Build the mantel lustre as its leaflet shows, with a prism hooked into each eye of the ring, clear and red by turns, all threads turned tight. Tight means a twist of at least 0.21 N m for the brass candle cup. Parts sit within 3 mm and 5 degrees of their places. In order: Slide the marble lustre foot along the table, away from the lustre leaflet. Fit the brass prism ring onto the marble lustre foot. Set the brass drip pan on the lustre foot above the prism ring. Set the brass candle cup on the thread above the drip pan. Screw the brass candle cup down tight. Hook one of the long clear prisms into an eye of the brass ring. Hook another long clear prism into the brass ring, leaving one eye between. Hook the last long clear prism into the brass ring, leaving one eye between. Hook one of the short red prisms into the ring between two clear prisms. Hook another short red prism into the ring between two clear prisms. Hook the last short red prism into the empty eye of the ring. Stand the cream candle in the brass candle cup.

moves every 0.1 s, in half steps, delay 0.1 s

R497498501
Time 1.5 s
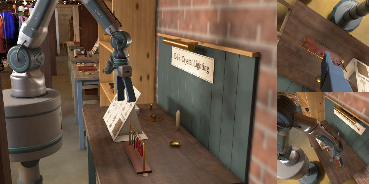C513 R480585585500600500454500589090e415453604

E490497
E466490
E432481
E398472
E376466
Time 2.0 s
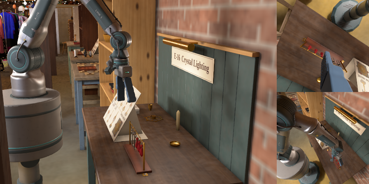C513 R480585585500600500454500589090e415453604

E370464
E383467
E412475
hold
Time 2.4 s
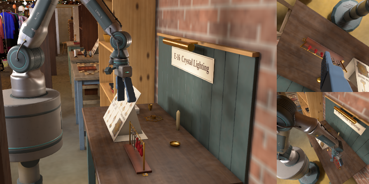C513 R480585585500600500454500589090e415453604

hold
hold
hold
hold
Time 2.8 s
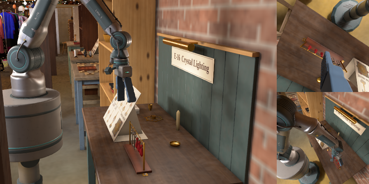C513 R480585585500600500454500589090e415453604

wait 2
B501502500
B503509500
R496496503 B506521500
B510534499
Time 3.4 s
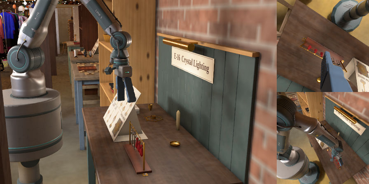C513 R480585586500600500454500589090e415453605

B513545499
B516554499
B518561500
B520564499
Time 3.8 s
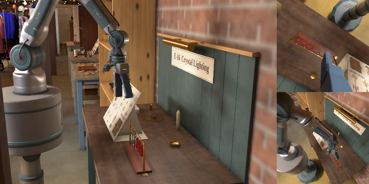C513 R476585604500600500454500589090e411453623

B519565499
B518562499
B517557500
B515549500
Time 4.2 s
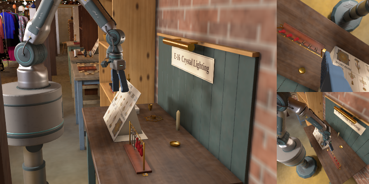C513 R471585631500600500454500589090e406453649

B512539500
B508527499
B504514500
hold
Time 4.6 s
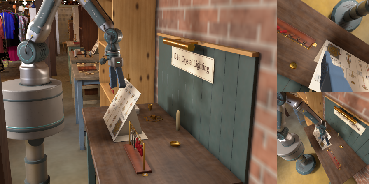C513 R467585648500600500454500589090e403453666

hold
hold
hold
hold
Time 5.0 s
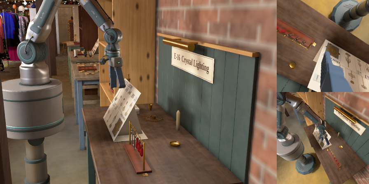C513 R467585648500600500454500589090e403453667

hold
hold
hold
E509506
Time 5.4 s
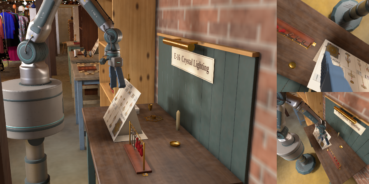C513 R467585649500600500454500589090e403453667

E531521
E563541
E597563
E626582
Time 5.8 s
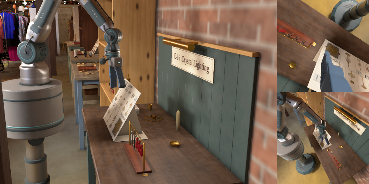C513 R467585649500600500454500589090e403453667

E646596
E657603
E656602
E644594
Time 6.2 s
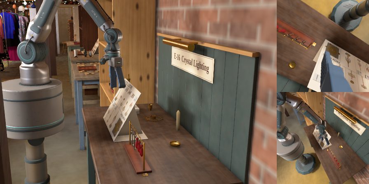C513 R467585649500600500454500589090e403453667

E622580
E591560
E556537
hold
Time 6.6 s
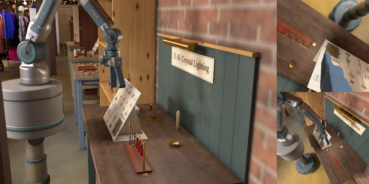C513 R467585649500600500454500589090e403453667

hold
hold
hold
hold
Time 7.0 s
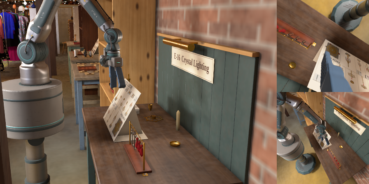C513 R467585649500600500454500589090e403453667

hold
R491500522501500498500
R486504549502498496500
R480504582504496493500
R478504603505496491460
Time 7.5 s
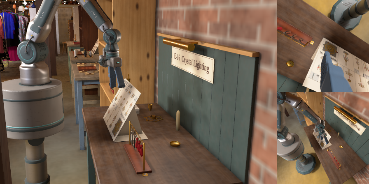C513 R466586655502600501453500589090e402452669

R475502618505498487500
R475502625507498483500
R476500628509498480500
R477498629509496480500
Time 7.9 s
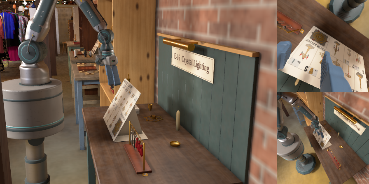C513 R462587679511599504452502588053e396449678

R478496630507492479500
R479496631508488477500
R481496630508484475500
R481494632509482475500
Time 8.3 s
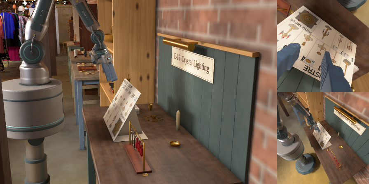C513 R458587705526596509447506585050e389447687

R482494635511480473500
R480494636513482475500
R481496639514484476500
R483498643517488477500
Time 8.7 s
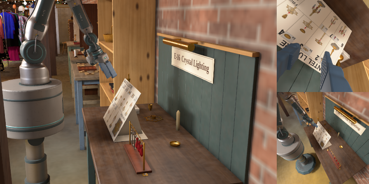C513 R455587731541589520439511578050e387447695

R484508642520492481500
R489518636522498482500
R497532630522502485500
R504544623522506485500
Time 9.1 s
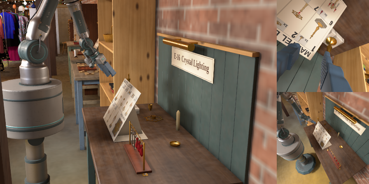C513 R452590759552580531438510578050e390451710

R510558613521510486500
R517572601519512488500
R526586584516514487500
R533596569515516487500
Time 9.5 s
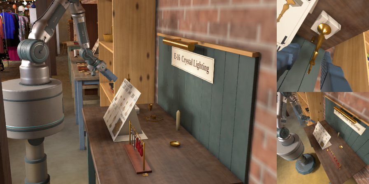C513 R455604782561571536445505583050e397465732

R540604551515518486500
R543608536514520486500
R544604520511520486500
R539592512508516489500
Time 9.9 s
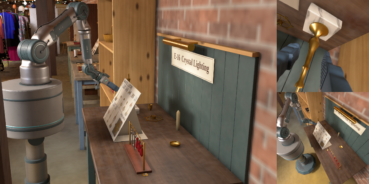C513 R463625792572561533457502590050e405490752

R529568505506512492500
R520546500505508494500
R510522498
hold
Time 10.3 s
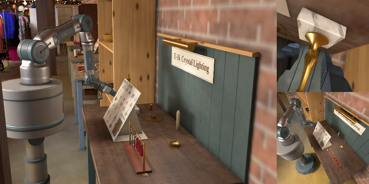C513 R469639794577556530464501593050e409508760

hold
hold
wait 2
R500496496
hold
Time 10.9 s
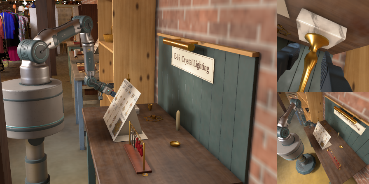C513 R469639794577556530464501593050e410509761

hold
hold
R516506502
R531516508
R545524512502500501500
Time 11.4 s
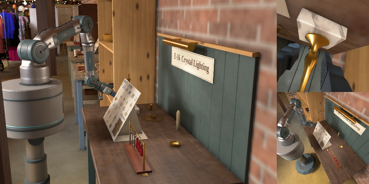C513 R470639794577556530464501593050e410510760

R547524513
R548518511
R543512511
R535506503
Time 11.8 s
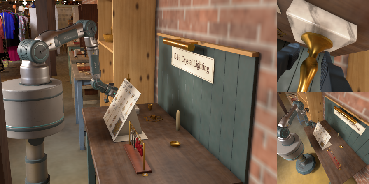C513 R480645797577556530464500593050e416516759

R522504498500500500460
R512502492500500500460
R507502492500500500460
R504500491500500500460
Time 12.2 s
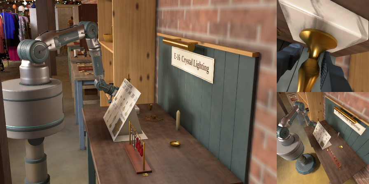C513 R485646798577556530464500593040e418518758

hold
hold
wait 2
R500490494
R494478493
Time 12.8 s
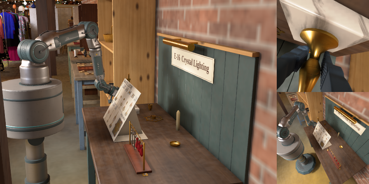C513 R485645798577556530463500593032e419518757

R473474498
R448470505
R421472514
R404466515
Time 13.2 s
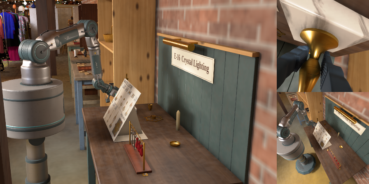C513 R479644798577557530464499593032e416516759

R400472515
R404476516
R404484515499498497500
R404482515
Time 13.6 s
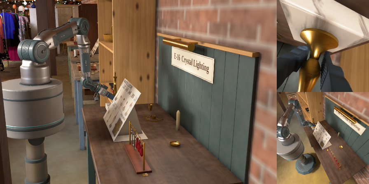C513 R459643801577557530464499593032e403512766

R404482514
R404482516
R404484514501498498500
R409484514
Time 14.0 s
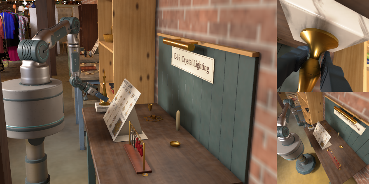C513 R439643804577557530464499593032e388512772

R425488512499498497500
R443492508
R468500505
R487504499
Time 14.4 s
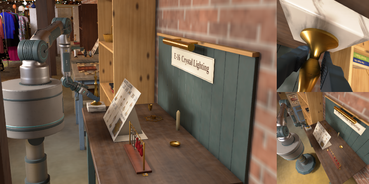C513 R425644807577556531463499593032e374513776

R497504497
R497498497
R496498498
hold
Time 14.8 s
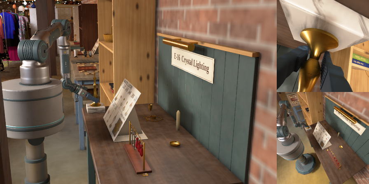C513 R425646807577555531463500593032e373515777

hold
R496488498500500500500
hold
hold
hold
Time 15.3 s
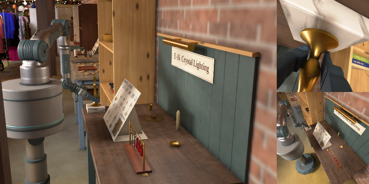C513 R425646807577555530463500593032e373515777

hold
R495488496
hold
hold
hold
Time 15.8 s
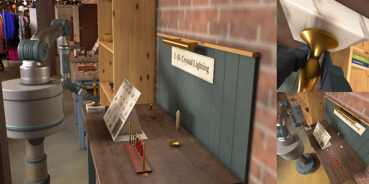C513 R425645807577555531463500593032e373515777

R495488496500500500500
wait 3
R499496497500500500516
hold
hold
R500502494
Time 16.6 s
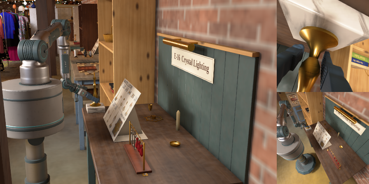C513 R424645807578555531463499593048e373515777

hold
R501504498
R499508502499500502500
R498506504
